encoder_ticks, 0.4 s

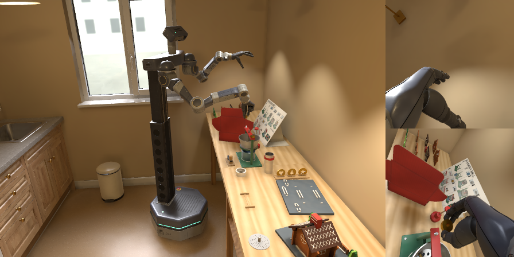R joints 17 63 -48 54 74 -82 -57, 601 -69 296, 0 0 -100, 18 98 0, 21, tips 15 26 124, 24 62 126, 6 63 125, -10 43 56, -22 41 51. L joints 83 68 -54 118 32 -59 37, 520 420 598, 73 22 -64, -62 -19 -76, 96, tips 15 12 123, 21 -106 124, 4 -106 125, -13 -107 122, -28 -104 102. Torso joints 810. Base. Camera 907 -1926 942, -33 87 -37, 94 34 -4
2242,2766,1506,2668,2884,1110,1401,21,15,26,124,24,62,126,6,63,125,-10,43,56,-22,41,51,2992,2826,1431,3395,2410,1376,2472,96,15,12,123,21,-106,124,4,-106,125,-13,-107,122,-28,-104,102,810,0,0,2048

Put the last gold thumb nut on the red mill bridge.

2232,2741,1509,2605,2873,1152,1345,6,16,40,121,23,55,124,6,57,123,-11,43,55,-21,41,51,2993,2826,1431,3396,2410,1377,2472,96,15,12,123,21,-106,124,4,-106,125,-13,-107,122,-28,-104,102,810,0,0,2048
